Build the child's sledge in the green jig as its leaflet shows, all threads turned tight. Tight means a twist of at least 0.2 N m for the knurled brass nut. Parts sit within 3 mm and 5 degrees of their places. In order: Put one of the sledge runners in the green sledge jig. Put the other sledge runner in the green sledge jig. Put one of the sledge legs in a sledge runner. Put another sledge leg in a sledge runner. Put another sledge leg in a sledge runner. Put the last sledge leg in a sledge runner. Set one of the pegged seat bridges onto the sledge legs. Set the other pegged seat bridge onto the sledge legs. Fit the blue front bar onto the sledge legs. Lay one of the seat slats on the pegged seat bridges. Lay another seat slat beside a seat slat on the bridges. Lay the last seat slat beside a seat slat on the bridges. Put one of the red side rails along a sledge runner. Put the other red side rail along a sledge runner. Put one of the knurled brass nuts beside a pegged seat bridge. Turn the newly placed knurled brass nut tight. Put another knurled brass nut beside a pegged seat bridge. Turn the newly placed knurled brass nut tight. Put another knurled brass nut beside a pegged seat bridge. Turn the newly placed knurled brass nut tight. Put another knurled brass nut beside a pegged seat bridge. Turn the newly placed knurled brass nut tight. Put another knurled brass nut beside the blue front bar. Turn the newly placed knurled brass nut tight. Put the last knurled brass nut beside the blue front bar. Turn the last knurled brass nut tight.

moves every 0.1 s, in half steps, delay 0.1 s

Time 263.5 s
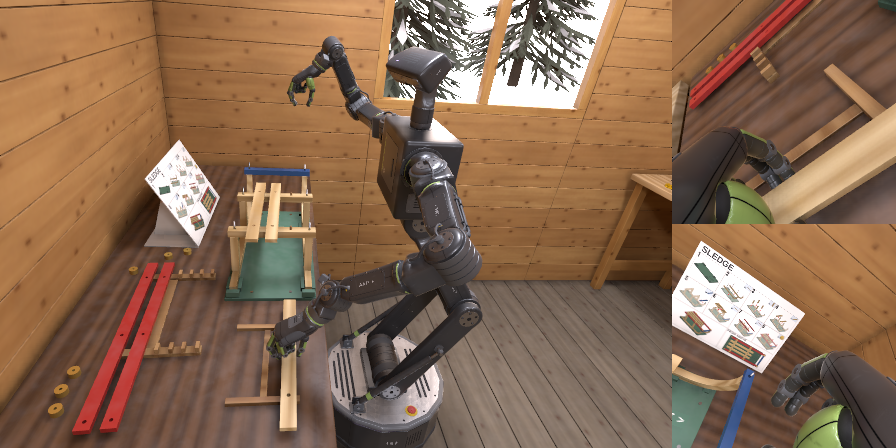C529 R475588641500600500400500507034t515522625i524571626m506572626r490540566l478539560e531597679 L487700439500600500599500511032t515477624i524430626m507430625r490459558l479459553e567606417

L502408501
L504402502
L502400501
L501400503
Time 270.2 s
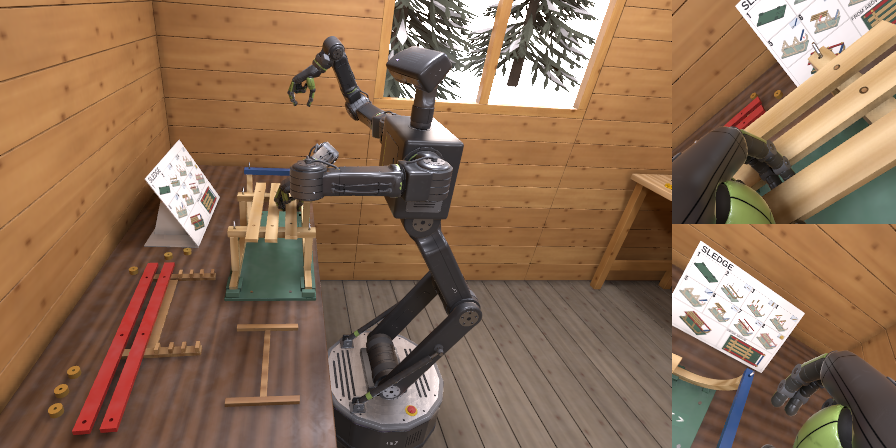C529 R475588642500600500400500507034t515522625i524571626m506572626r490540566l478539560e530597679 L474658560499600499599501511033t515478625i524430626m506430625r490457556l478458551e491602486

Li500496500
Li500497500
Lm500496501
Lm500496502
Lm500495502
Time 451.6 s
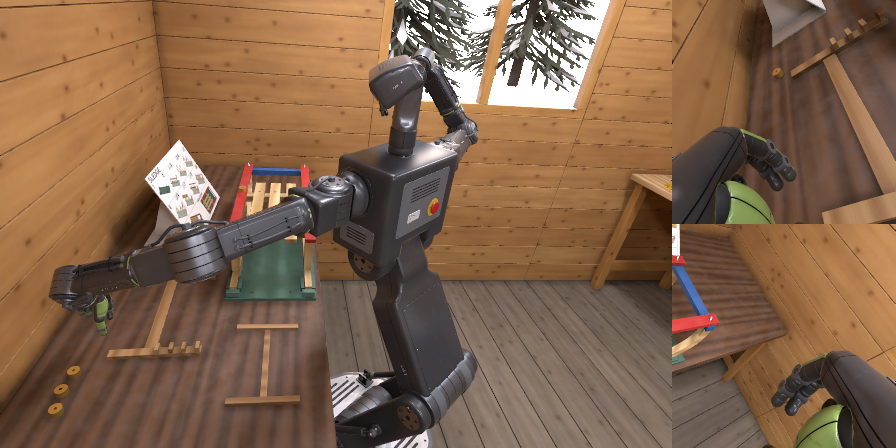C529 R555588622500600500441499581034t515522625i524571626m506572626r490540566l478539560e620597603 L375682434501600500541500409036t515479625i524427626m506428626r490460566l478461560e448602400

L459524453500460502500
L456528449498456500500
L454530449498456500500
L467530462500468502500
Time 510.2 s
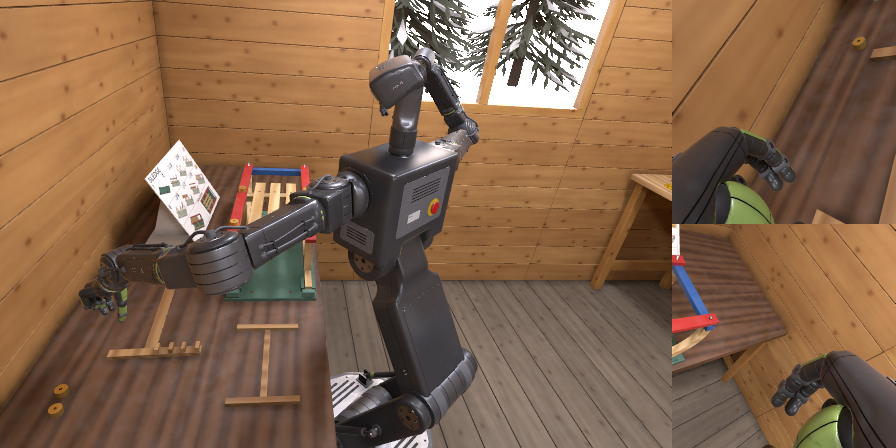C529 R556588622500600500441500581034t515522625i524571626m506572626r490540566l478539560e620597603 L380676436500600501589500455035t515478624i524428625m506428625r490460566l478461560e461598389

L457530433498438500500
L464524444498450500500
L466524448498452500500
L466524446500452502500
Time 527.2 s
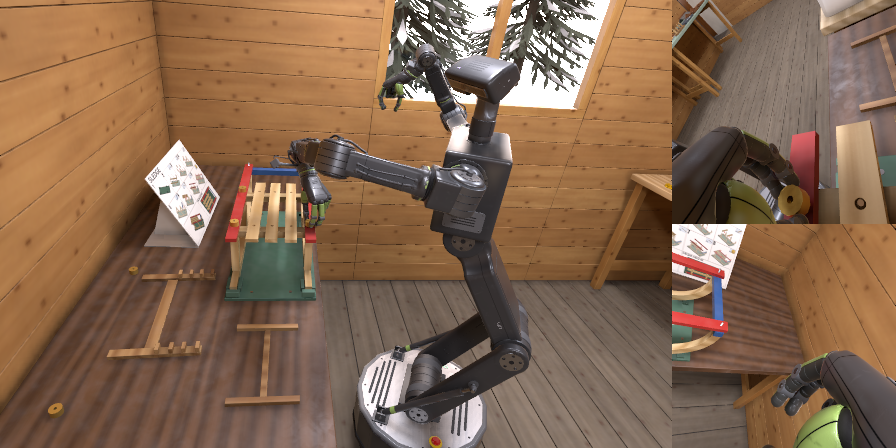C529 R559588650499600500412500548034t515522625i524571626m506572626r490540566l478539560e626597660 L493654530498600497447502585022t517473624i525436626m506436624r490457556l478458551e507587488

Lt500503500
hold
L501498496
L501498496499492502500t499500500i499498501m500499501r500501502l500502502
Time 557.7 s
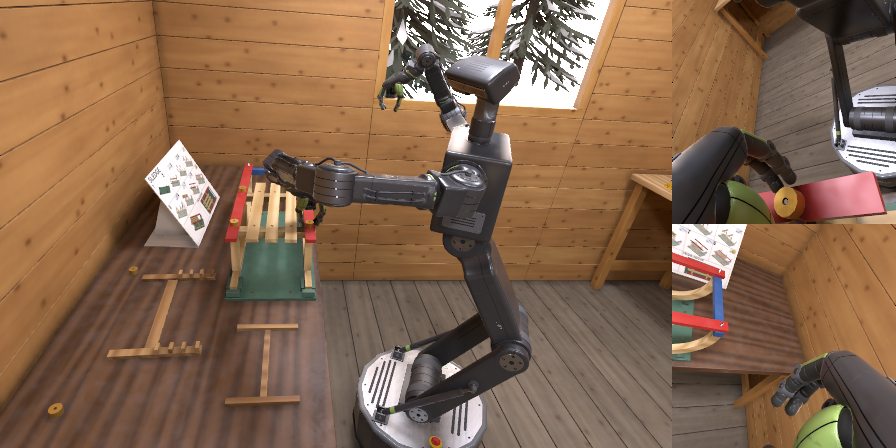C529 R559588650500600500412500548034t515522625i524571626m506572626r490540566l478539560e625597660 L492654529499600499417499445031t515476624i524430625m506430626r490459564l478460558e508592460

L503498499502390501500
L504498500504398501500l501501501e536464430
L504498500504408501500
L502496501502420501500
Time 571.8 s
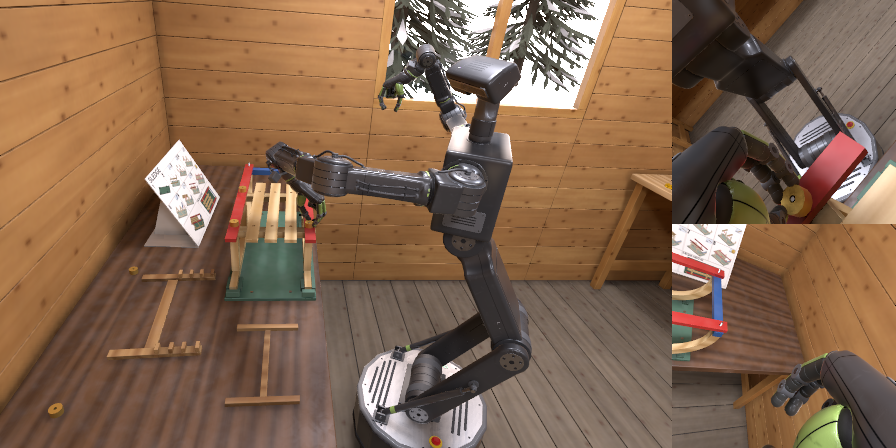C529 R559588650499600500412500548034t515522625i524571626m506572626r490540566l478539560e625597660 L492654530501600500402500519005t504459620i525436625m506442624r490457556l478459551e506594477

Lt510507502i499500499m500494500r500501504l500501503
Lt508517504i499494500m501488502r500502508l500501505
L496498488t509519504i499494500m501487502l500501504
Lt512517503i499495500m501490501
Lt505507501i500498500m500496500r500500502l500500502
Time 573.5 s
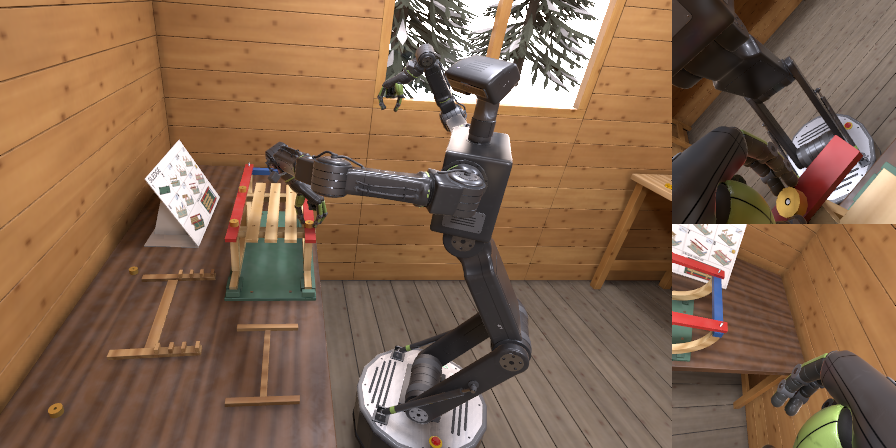C529 R559588650500600500412500548034t515522625i524571626m506572626r490540566l478539560e625597660 L491654529500600500402500518023t515473624i524435625m506434625r490460566l478461560e506594476

Lt500496499i499502499m500502499r500499500l501500499
Lt501487496i499506498m500505497r500499498l501500498
Lt502478492i498509496m499509495r500500497l501500497
Lt502477492i499510497m499511496r500500497
Lt501481494m499510497r500500497l501500497
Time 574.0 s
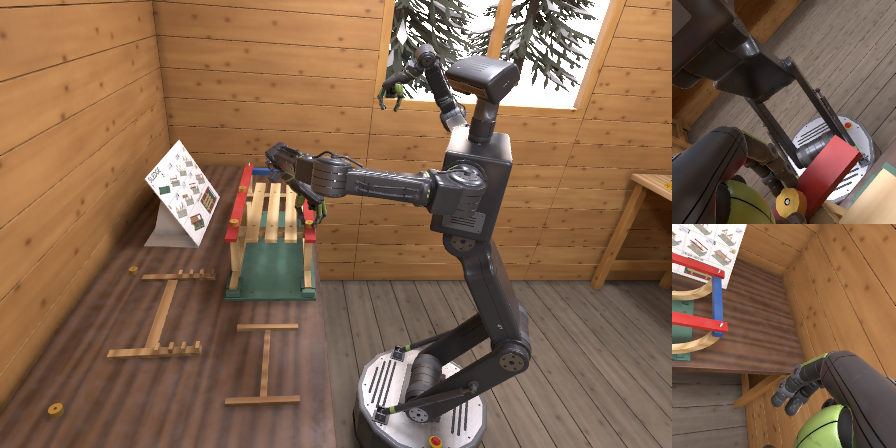C529 R559588650500600500412500548034t515522625i524571626m506572626r490540566l478539560e625597660 L491654529500600500402500518019t515470624i524437625m506436625r490460565l479461558e506594476

Lt501486496i499507498m500508497r500500497
Lr500500497l500500498
Lt501485495r500500497l500500498
Lm500507497l500500498
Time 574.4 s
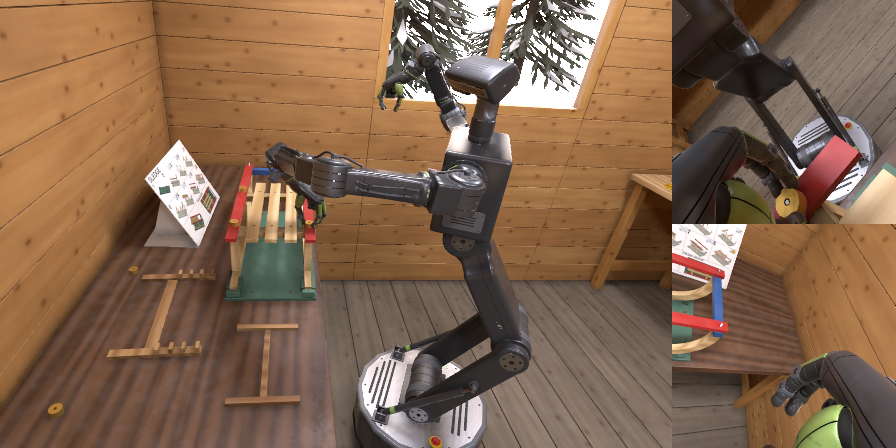C529 R559588650500600500412500548034t515522625i524571626m506572626r490540566l478539560e625597660 L491654529500600500402500518018t516470624i524437625m506436625r490460561l479460555e506594476

Lt500484495r500499497l500499498
hold
hold
L503496497r499499499l500499498
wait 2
L503496499500544500500r500499499
L503496499500578500500e502494550
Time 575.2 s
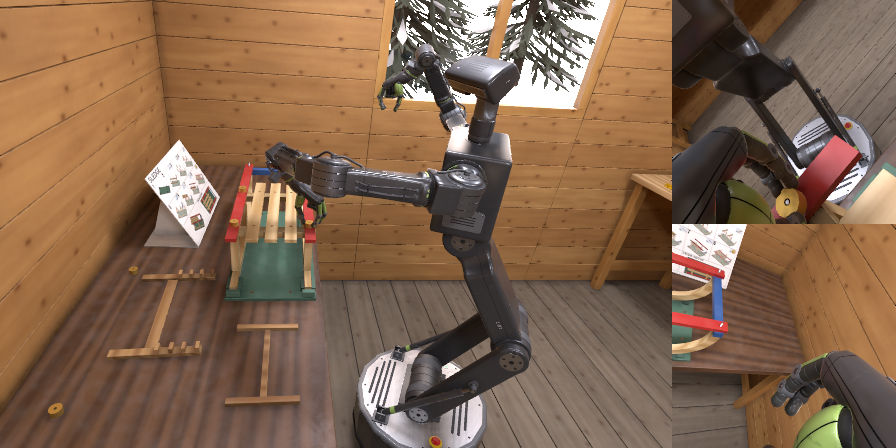C529 R559588650500600500412500548034t515522625i524571626m506572626r490540566l478539560e625597660 L491654529500600500402500518018t516470624i524437625m506436625r490459557l478459551e506594476

L503496499500560500500t499482494i499508498m500508497r500498499
L501496496500524500500t496480493i499511497m500508497
Lt496478492i498513496m500508497
Li498513496
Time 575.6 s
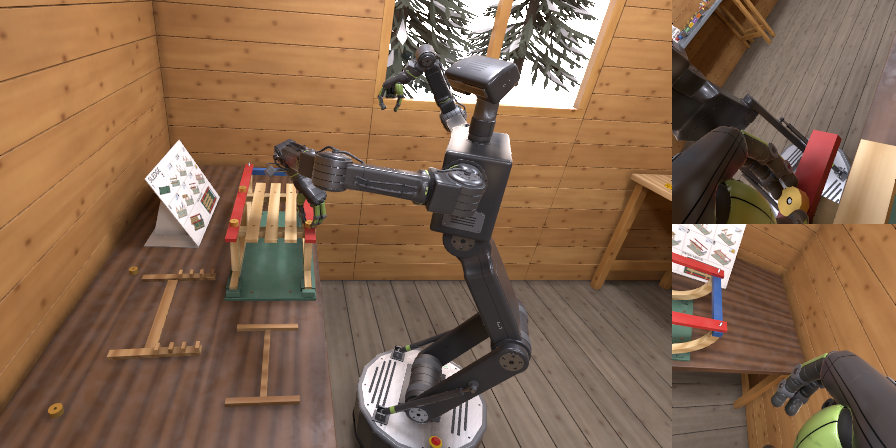C529 R559588650500600500412500548034t515522625i524571626m506572626r490540566l478539560e625597660 L492654529500600500416500554018t518470624i524436625m506438624r490457556l478459551e506593482

L500498496500506500500i498512496
L501498496499536502500t496478492
L501496498499564502500e507472526
L499496497499550502500
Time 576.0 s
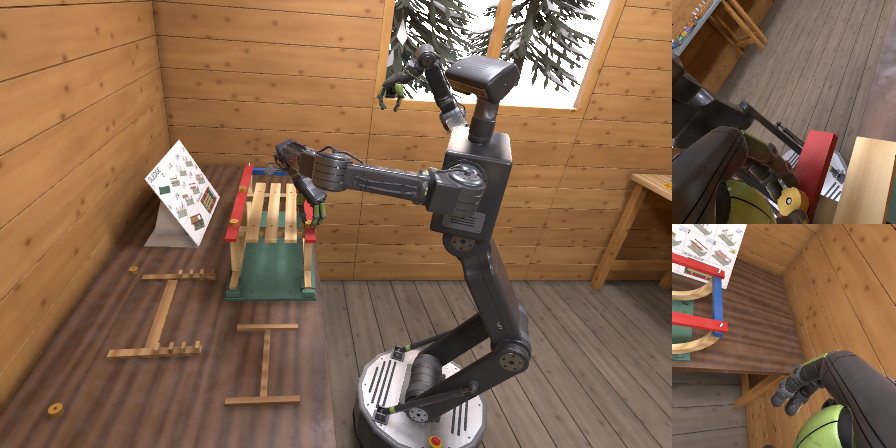C529 R559588650500600500412500548034t515522625i524571626m506572626r490540566l478539560e625597660 L492654529501600500422500563017t519469624i524436625m505438624r490457556l478459551e506593483

Lt491480493i498513496
hold
Lt489480493
Lt492485495i499511497m501505498
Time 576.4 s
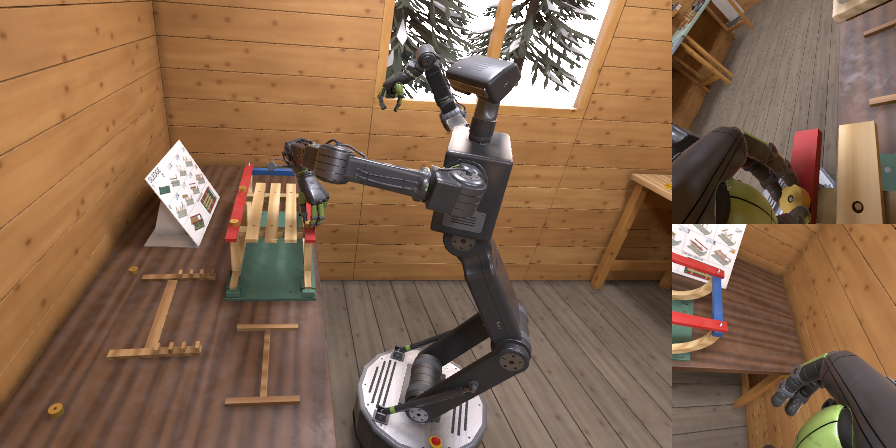C529 R559588650499600500412500548034t515522625i524571626m506572626r490540566l478539560e625597660 L492654530501600500437500578016t522468624i524435625m505439624r490457556l478459551e507589486

L498496493499502502500t497495498i500504499m501502499
Lt500501500i500499500m500499500
Lt500503500i499497500m500496500
Lt499505500i499495500m500494500
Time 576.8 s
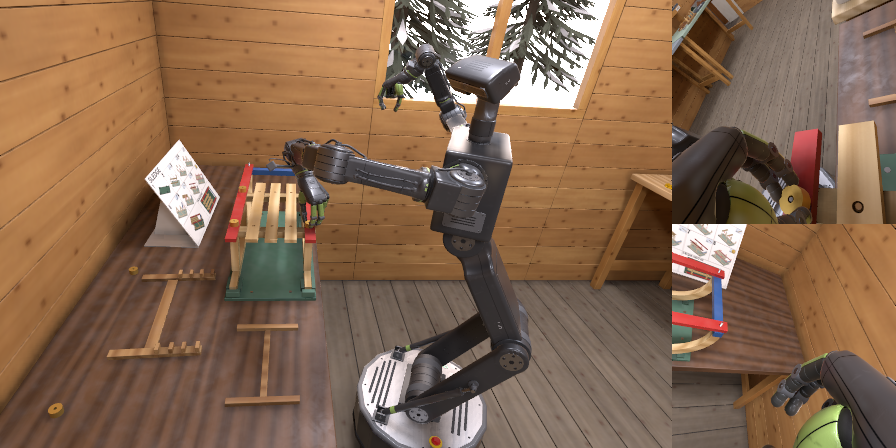C529 R559588650500600500412500548034t515522625i524571626m506572626r490540566l478539560e625597660 L492654530501600500437500578018t522470624i524434626m505439625r490457556l478459551e507589486

L498498495t496507500i500494500m501491500r500502503l500500503
Lt495506500i500497500r500503504l500501503
Lt495503501r500501505l501502506
Lm501499501r500501503l500501504
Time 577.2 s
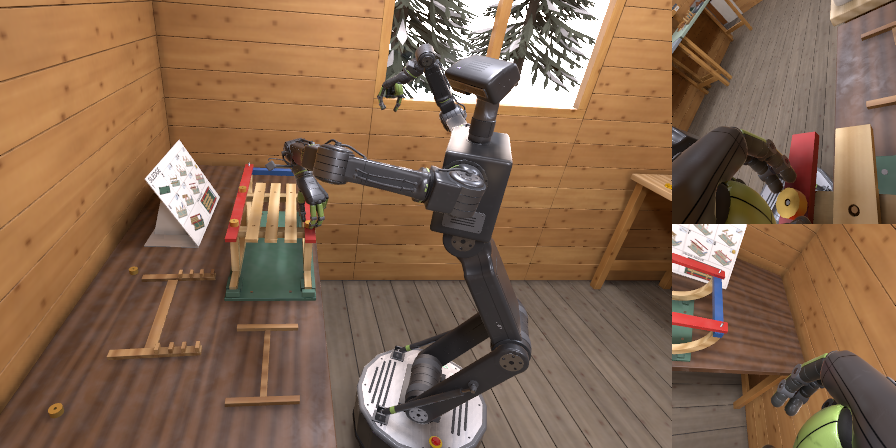C529 R559588650500600500412500548034t515522625i524571626m506572626r490540566l478539560e625597660 L491654529500600500438500578032t518476624i524429626m505429625r490459559l478459553e507589486

Lt498500500l500500503
Lm501501500r500500502l500500502
Lr500500502
Lr500500502
L501496496r500500502l501500501
L501484496r500500502
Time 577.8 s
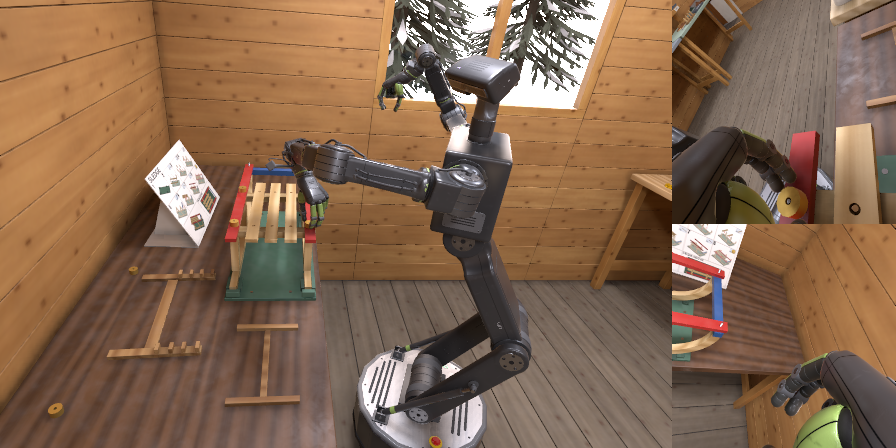C529 R559588650500600500412500548034t515522625i524571626m506572626r490540566l478539560e625597660 L491654529500600500438500578033t516477624i524429626m507429625r490460563l478460558e507589486

L501470496r500500502e504478501
L503458499l500501501
L503450499
L501446496e506472500
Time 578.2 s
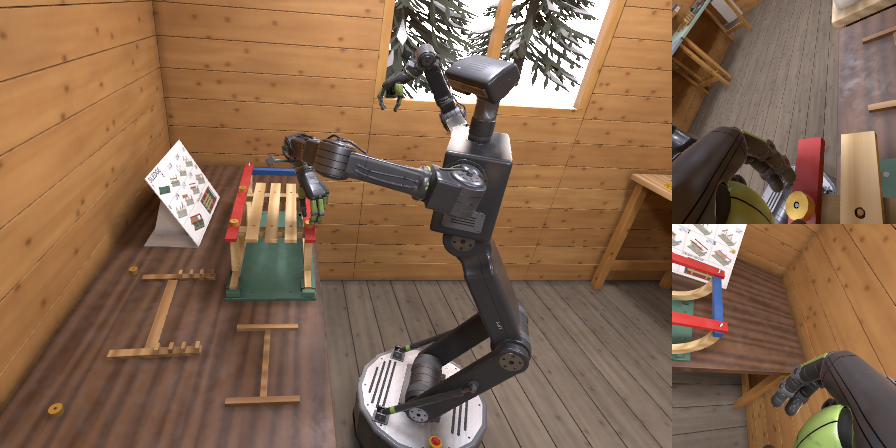C529 R559588650500600500412500548034t515522625i524571626m506572626r490540566l478539560e625597660 L491649529500600500438500578033t516477624i524429626m507429625r490460565l479461559e507585486

L501444496e511458504
L501452496e512458509
L501464498e510470508
L501482498e506484507
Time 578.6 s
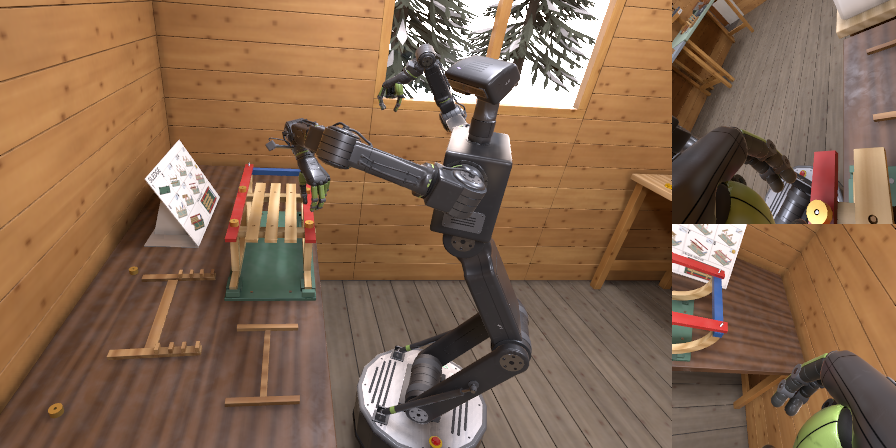C529 R559588650500600500412500548034t515522625i524571626m506572626r490540566l478539560e625597660 L491638529500600500438500578033t516477624i524429626m507429625r490460566l479461560e509578486

hold
L501498496
hold
L502496494500498500500
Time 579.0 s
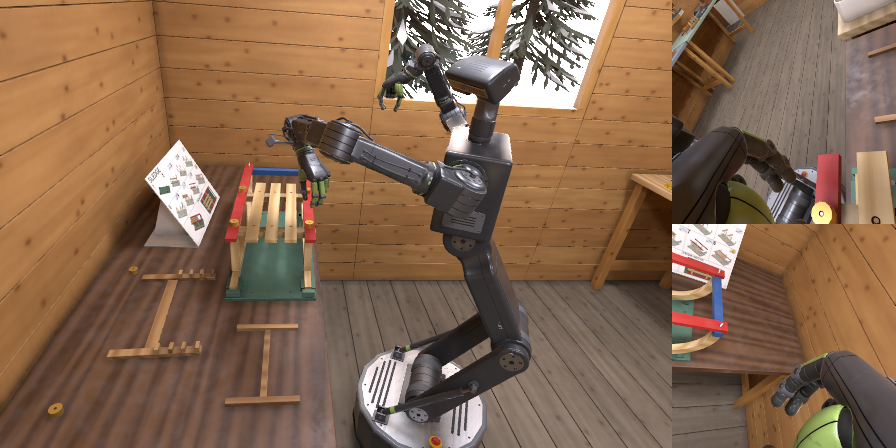C529 R559588650500600500412500548034t515522625i524571626m506572626r490540566l478539560e625597660 L491636529500600500438500578033t516477624i524429626m507429625r490460566l479461560e510575486

L503492488500486500500
L502486479500468500500
L503478465502448501500
L503470454502432501500e500490440
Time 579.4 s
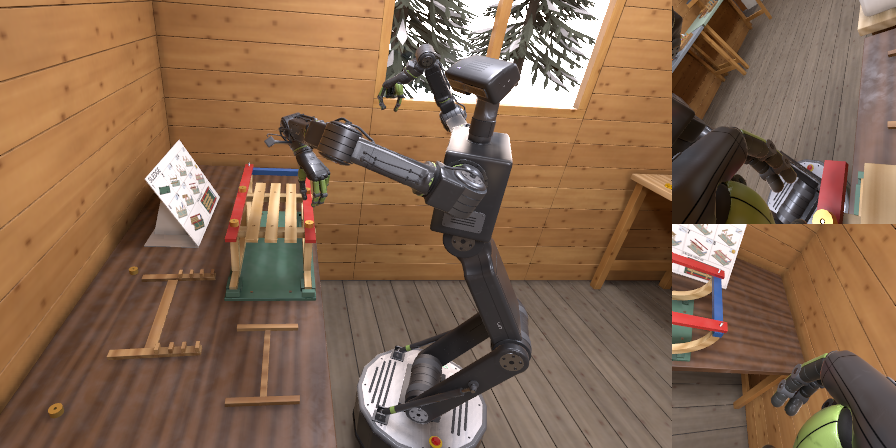C529 R559588650500600500412500548034t515522625i524571626m506572626r490540566l478539560e625597660 L491634527500600499426500567033t516477624i524429626m507429625r490460566l479461560e510575484

L502464445501420498500e506486425
L503462443501412498500e513484413
L504460441500408500500e519484402
L504460441500410500500e529484400
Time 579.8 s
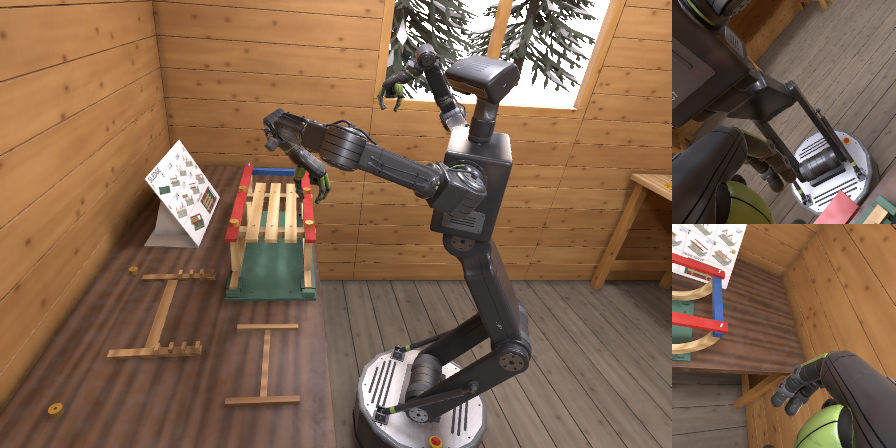C529 R559588650500600500412500548034t515522625i524571626m506572626r490540566l478539560e625597660 L492626516500600500401500512033t516477624i524429626m507429625r490460566l479461560e511572467

L502462445503416499500e534488404
L503466449503424499500e534502408
L504472458500438500500e530514424
L503478465500448500500e529512438
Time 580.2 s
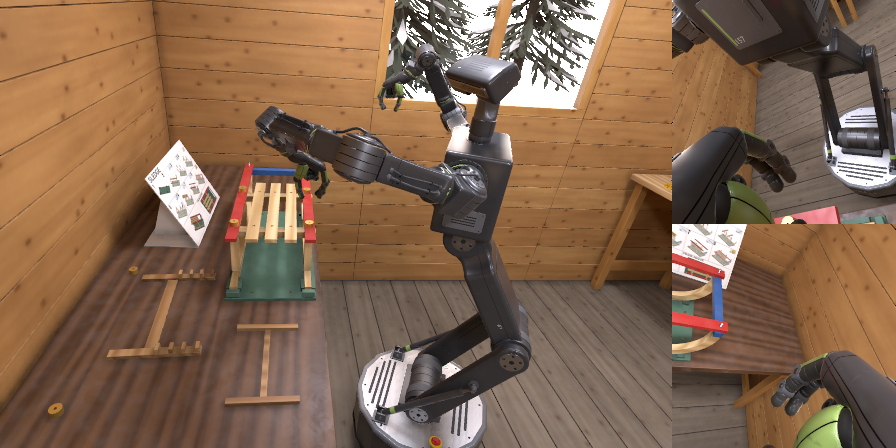C529 R559588650499600500412500548034t515522625i524571626m506572626r490540566l478539560e626597660 L492619505500600500411500455033t516477624i524429626m507429625r490460566l479461560e518570446

L503476465500444500500e534514436
L504470458500434500500e542520426
L503466448500422500500e556520419
L503462443500416500500e566518421
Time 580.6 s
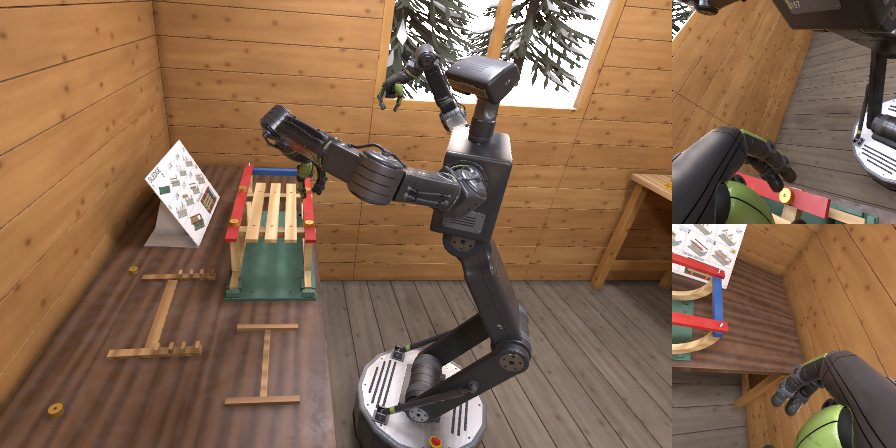C529 R559588650500600500412500548034t515522625i524571626m506572626r490540566l478539560e625597660 L493614497500600499440499420033t516477624i524429626m507429625r490460566l479461560e526574431

L504464448502420501500e563520433
L504470457503430499500e555522447
L503474465501442498500
L502476468500446500500
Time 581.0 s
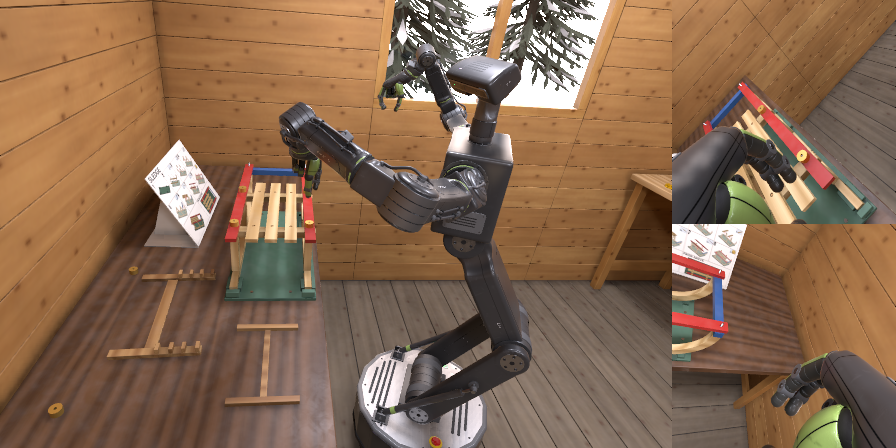C529 R559588649499600500412499548034t515522625i524571626m506572626r490540566l478539560e625597660 L493607487500600501492501400033t516477624i524429626m507429625r490460566l479461560e540578416

L504472463500440500500
L505466455500428500500
L506462446500418500500
L506460442500410500500
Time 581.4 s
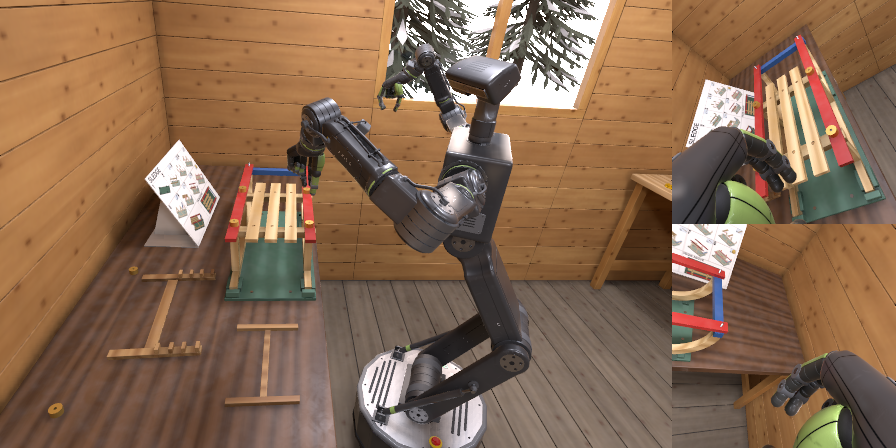C529 R558588650500600500412500548034t515522625i524571626m506572626r490540566l478539560e625597660 L493601478500600500539500408033t516477624i524429626m507429625r490460566l479461560e548584409

L505460444500408500500
L504462446501410498500
L504464452501418498500
L504468458500430500500
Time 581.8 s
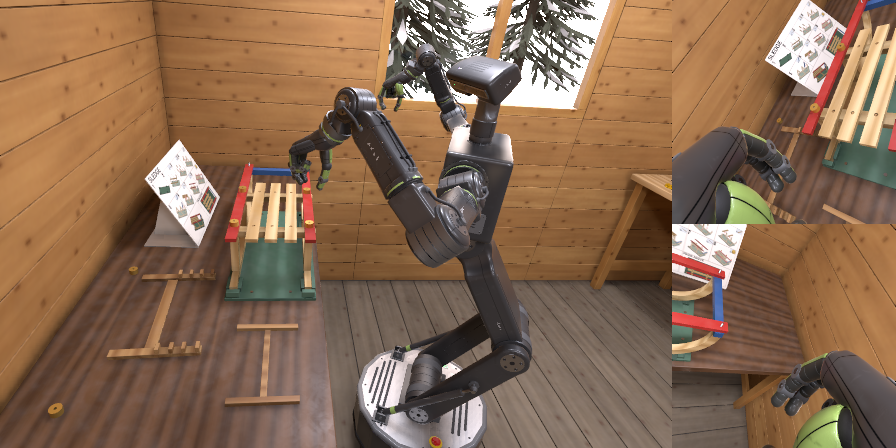C529 R559588650500600500412500548034t515522625i524571626m506572626r490540566l478539560e625597660 L494593466500600501587500451033t516477624i524429626m507429625r490460566l479461560e553589406

L504476469498448499500
L504484478498464499500
L502492490498482499500
hold
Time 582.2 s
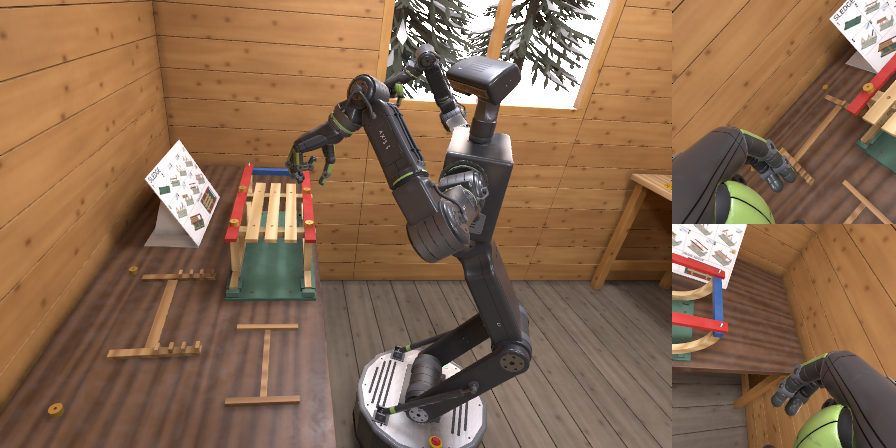C529 R559588650500600500412500548034t515522625i524571626m506572626r490540566l478539560e625597660 L494589460499600501599501485033t516477624i524429626m507429625r490460566l479461560e553587406

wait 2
L503498499
hold
B502500502
B506500510
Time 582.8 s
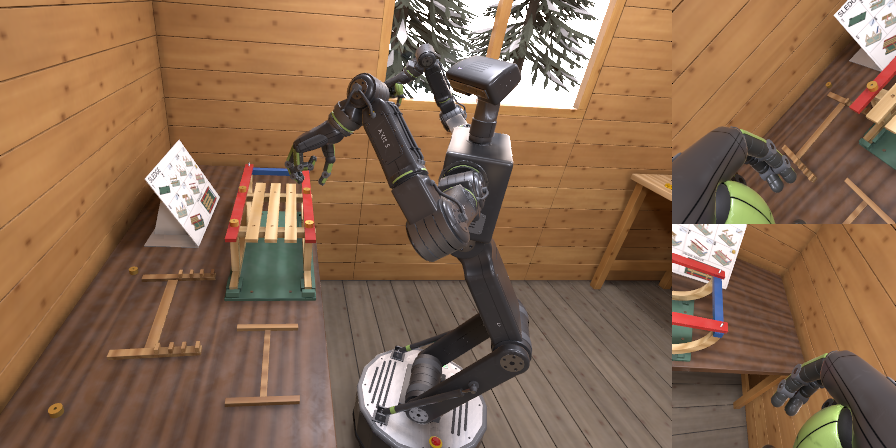C529 R559588650500600500412500548034t515522625i524571626m506572626r490540566l478539560e625597660 L494589460500600500599500485033t516477624i524429626m507429625r490460566l479461560e553586406

B513500520
B521501531
B528502541
B534502551
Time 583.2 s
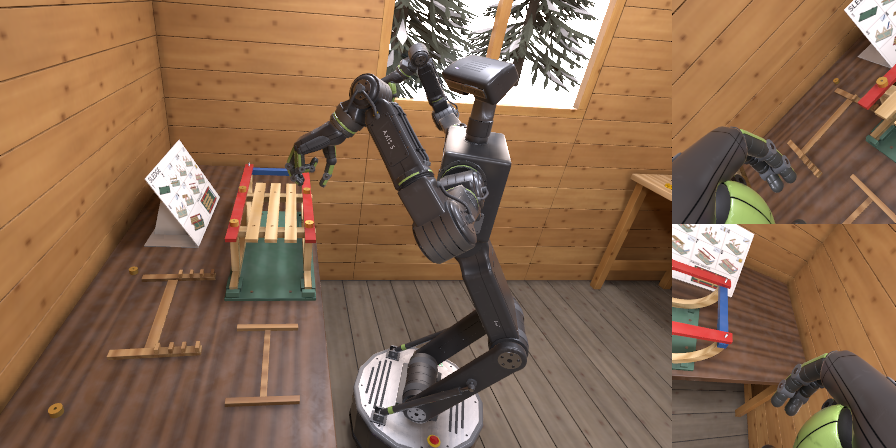C529 R549588648499600500410499543034t515522625i524571626m506572626r490540566l478539560e613597662 L494588455499600500600501490033t516477624i524429626m507429625r490460566l479461560e554586405

B539502559
B543503566
B547504572
B550505576
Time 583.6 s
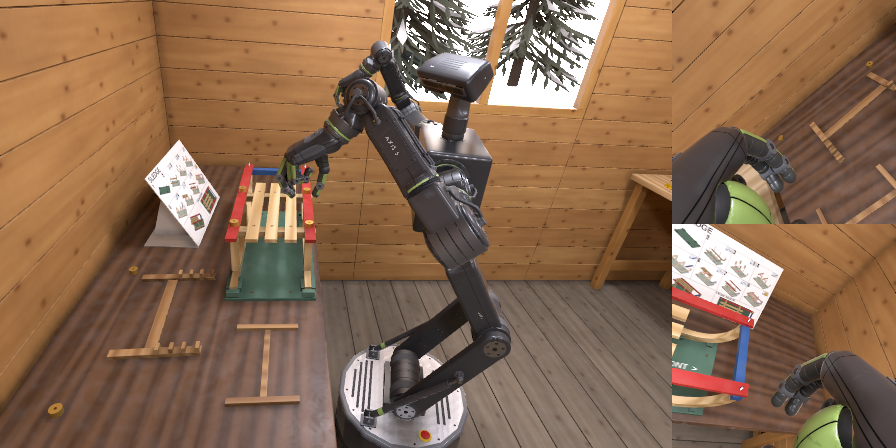C529 R512588639499600500404499527034t515522625i524571626m506572626r490540566l478539560e574597664 L491589440500600500600500507033t516477624i524429626m507429625r490460566l479461560e560586400

B552505579
B553505581
B553504580
B552504579
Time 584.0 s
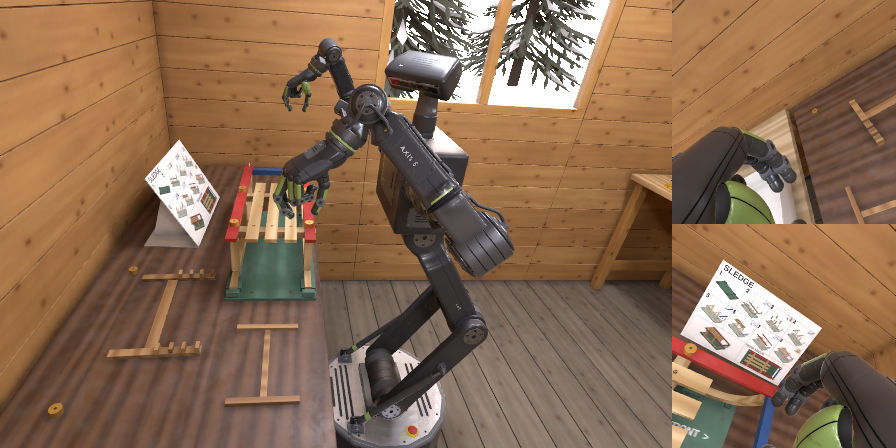C529 R466588617500600500400500504034t515522625i524571626m506572626r490540566l478539560e521597656 L493589419500600500595500530033t516477624i524429626m507429625r490460566l479461560e569586396

B550504575
B547504572
B543504565
B539503559
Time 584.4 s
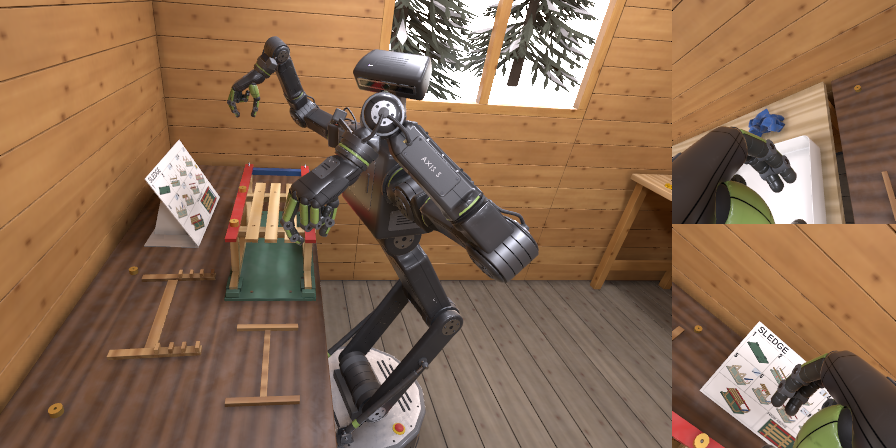C529 R428588586500600500402500481034t515522625i524571626m506572626r490540566l478539560e473597636 L498589399500600500586500551033t516477624i524429626m507429625r490460566l479461560e578586394

B533502549
B527501541
B520501531
B513501520
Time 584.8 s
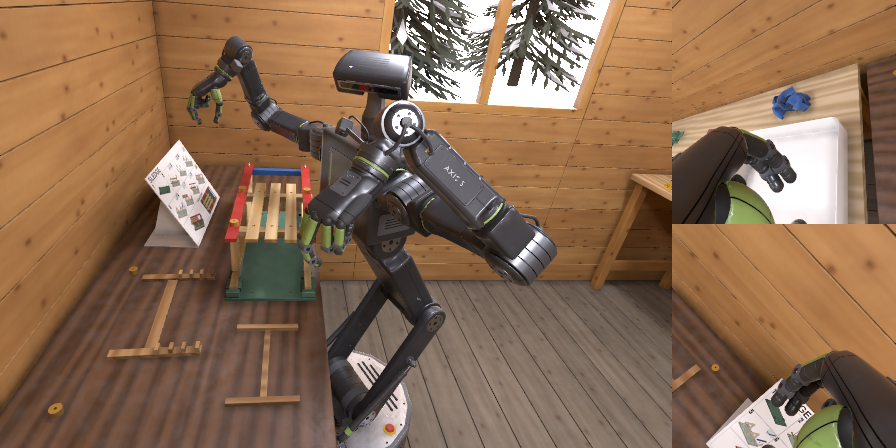C529 R407588560500600500406500466034t515522625i524571626m506572626r490540566l478539560e444597617 L505589385500600500577500564033t516477624i524429626m507429625r490460566l479461560e585586393

B506500509
hold
hold
hold
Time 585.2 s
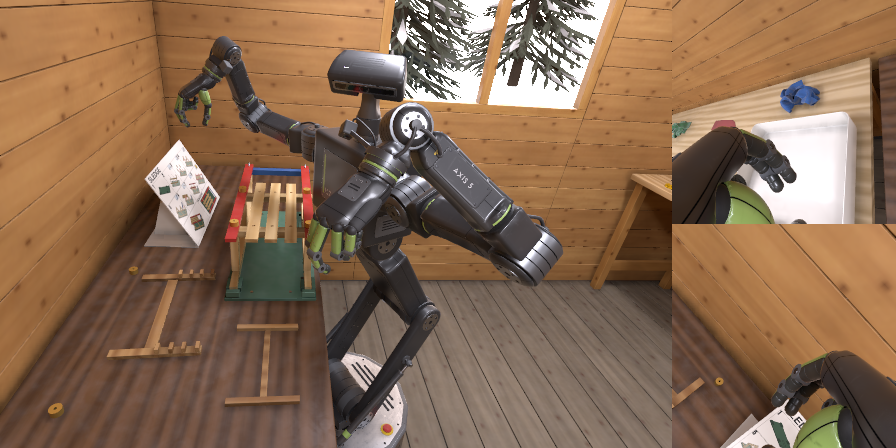C529 R403588553500600500407500463034t515522625i524571626m506572626r490540566l478539560e437597612 L508589383500600500575500566033t516477624i524429626m507429625r490460566l479461560e587587393

hold
hold
hold
hold
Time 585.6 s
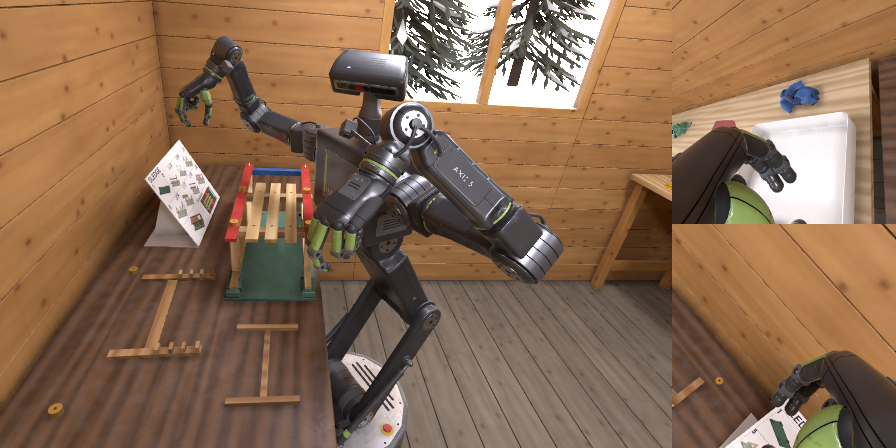C529 R403588554500600500407500463034t515522625i524571626m506572626r490540566l478539560e437597611 L508589383500600500575500566033t516477624i524429626m507429625r490460566l479461560e587586393

hold
hold
E489501
E466501
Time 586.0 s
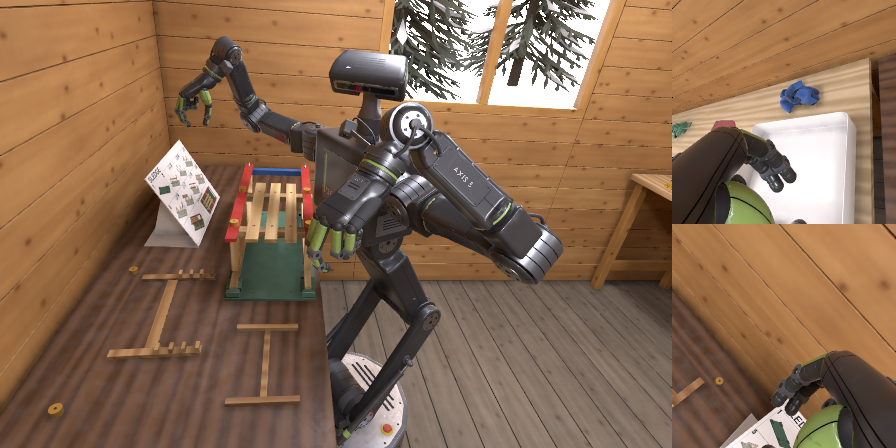C529 R403588554500600500407500463034t515522625i524571626m506572626r490540566l478539560e437597611 L508589383500600500575500566033t516477624i524429626m507429625r490460566l479461560e587586393

E433501
E401501
E373501
E355501
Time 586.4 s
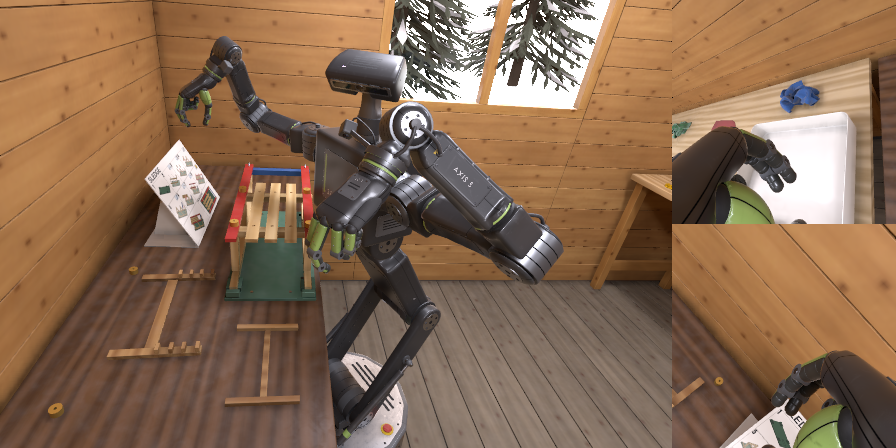C529 R403588553500600500407500463034t515522625i524571626m506572626r490540566l478539560e437597611 L508589383500600500575500566033t516477624i524429626m507429625r490460566l479461560e587586393

E346501
E349501
E363501
E388501
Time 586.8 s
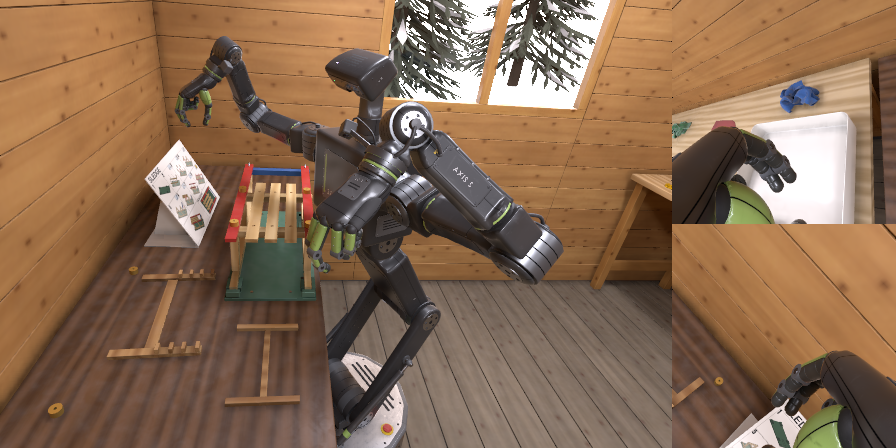C529 R403588554500600500407500463034t515522625i524571626m506572626r490540566l478539560e437597611 L508589383500600500575500566033t516477624i524429626m507429625r490460566l479461560e587586393

E419501
hold
hold
hold
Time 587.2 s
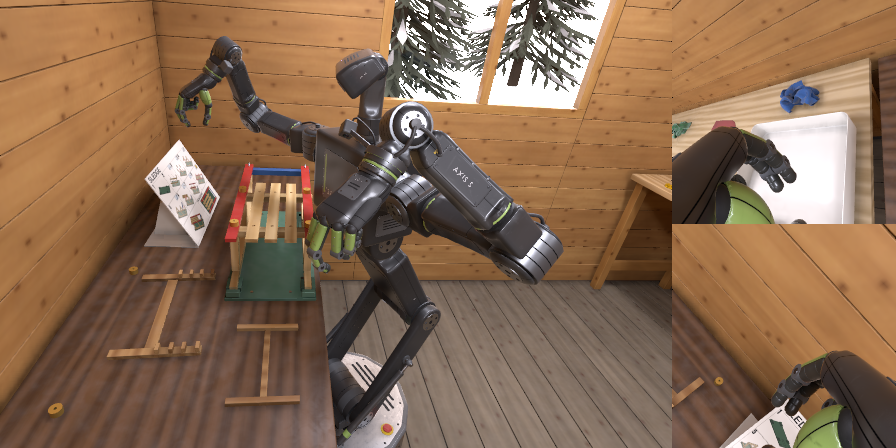C529 R403588554500600500407500463034t515522625i524571626m506572626r490540566l478539560e437597611 L508589383500600500575500566033t516477624i524429626m507429625r490460566l479461560e587586393

hold
hold
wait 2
R494514496500502500500t500499500i500501500m500501500
R484534491500504500500e519502517
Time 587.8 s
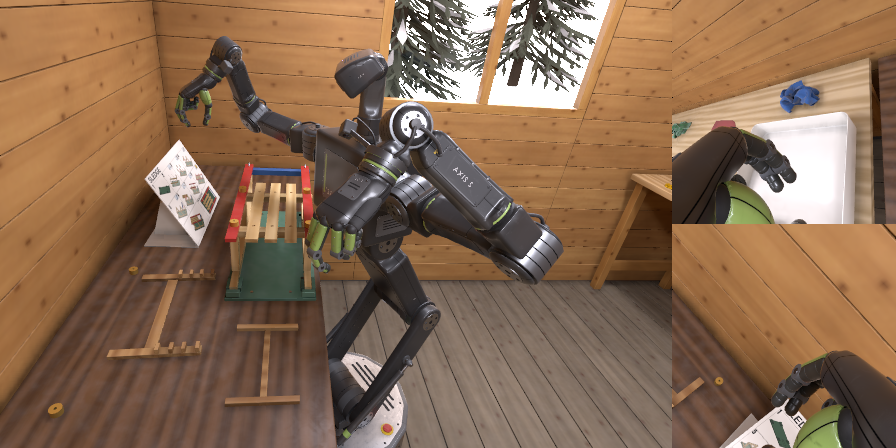C529 R403588554500600500407500463034t515522625i524571626m506572626r490540566l478539560e437597611 L508589383500600500575500566033t516477624i524429626m507429625r490460566l479461560e587586393

R473554483500506500500e521504521
R465568479500510500500
R459582476500510500500
R455590474500510502500
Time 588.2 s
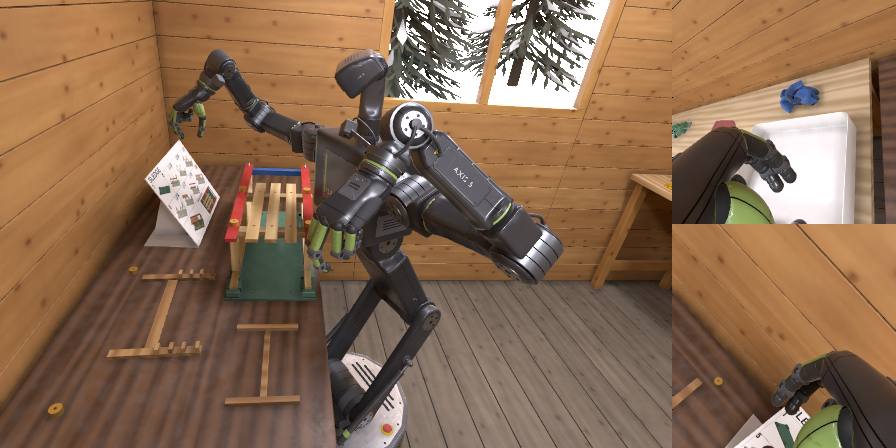C529 R397599550500600500406500467036t515521625i524572626m506573626r490540566l478539560e440598614 L508589383500600500575500566033t516477624i524429626m507429625r490460566l479461560e587586393

R453594472500512502500
R453592472500512500500
R453592470498512500500
R453592472498512502500
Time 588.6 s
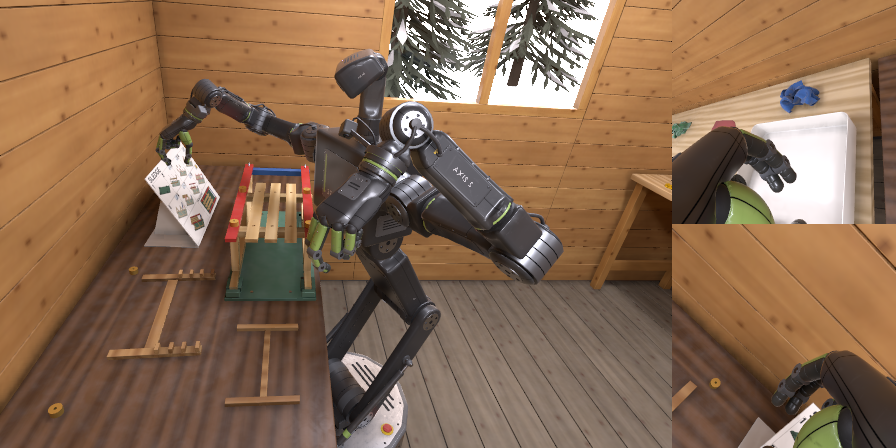C529 R387619544500600500403501475036t515521625i524572626m506573626r490540566l478539560e439602614 L508589383500600500575500566033t516477624i524429626m507429625r490460566l479461560e587586393

R453594472500512502500
R453592472500512502500
R453592470500512502500
R453594472500512502500
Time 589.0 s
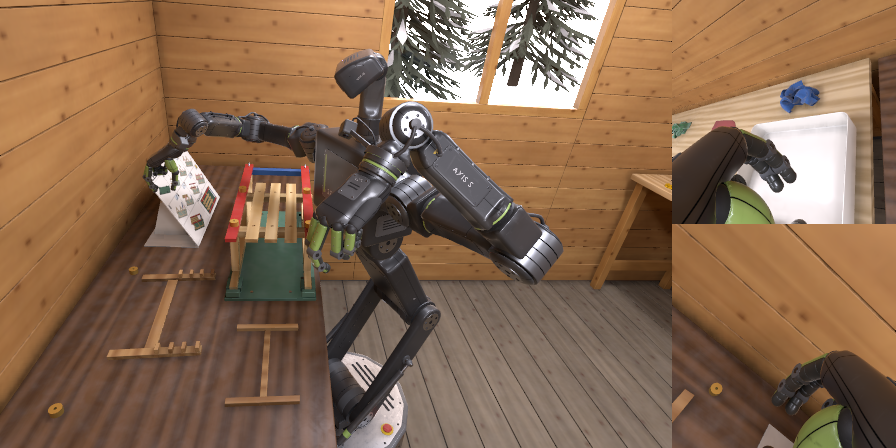C529 R377639537500600500401500484036t515521625i524572626m506573626r490540566l478539560e435609609 L507589383500600500575500566033t516477624i524429626m507429625r490460566l479461560e587586393

R453594472500512502500
R453592472500512502500
R453592472500512502500
R453592472500512502500
